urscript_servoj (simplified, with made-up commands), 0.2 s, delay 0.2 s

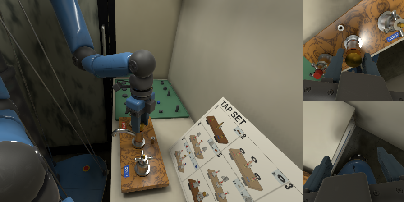R joints 43 -5 121 0 -102 0, 344 -463 132, 18 -16 -97, -68 -73 0, 94. L joints -42 22 90 0 -108 8, 445 -113 141, 5 -4 -100, -56 -83 0, 40. Torso joints 792. Base. Camera 433 -507 511, 8 83 -56, 99 -2 11
right: servoj([0.7574, -0.0875, 2.1172, 0.0071, -1.7802, -0.0076])
right: rq_move(0)
left: servoj([-0.7366, 0.3793, 1.5632, -0.0065, -1.8818, 0.1348])
left: rq_move(146)
set_torso([0.792])
set_base([0.000, 0.000, 0.0000])

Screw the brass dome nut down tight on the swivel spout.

right: servoj([0.7572, -0.0891, 2.1202, 0.0070, -1.7808, -0.0074])
left: servoj([-0.7346, 0.4103, 1.5163, 0.0000, -1.9262, 0.5865])
set_base([0.000, 0.000, -0.0002])
